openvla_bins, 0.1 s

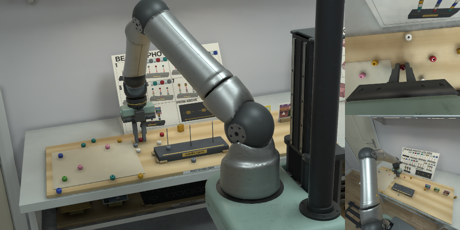R -111 80 1653, 7 93 35, 97 -15 21, 15. Base. Camera 682, -6 -93 -36

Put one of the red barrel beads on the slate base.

128 124 126 128 128 128 24 128 128 128
